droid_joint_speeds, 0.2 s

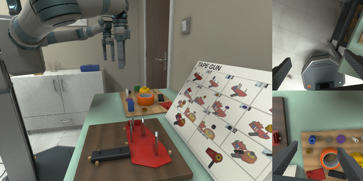R joints 139 84 -124 120 -78 100 -107, 422 -494 249, 0 0 -100, 60 80 0, 95. L joints 97 14 -85 92 -83 96 -101, 590 -12 240, 0 0 -100, 0 -100 0, 128. Torso joints 687. Base. Camera 57 -1098 334, 57 77 -30, 80 -60 -3

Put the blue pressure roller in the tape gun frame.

[-0.35, 0.08, -0.12, -0.08, -0.32, -0.34, 1.09, 0.57, 0.00, 0.00, 0.00, 0.00, 0.00, 0.00, 0.00, 0.00, 0.000, 0.000, 0.000, 0.00]
